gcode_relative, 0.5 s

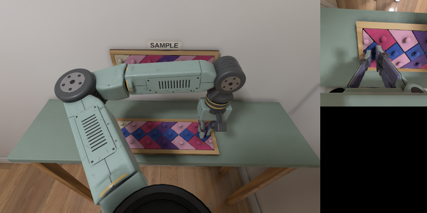R 547 -149 43, 0 0 -100, -5 100 0, 10. Base. Camera 235 2 510, 67 2 -74, 3 -100 0

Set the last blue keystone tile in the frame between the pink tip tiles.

G91 G1 X-0.1 Y0.2 Z-4.5 A0.0 B0.0 C-0.6 S0.0
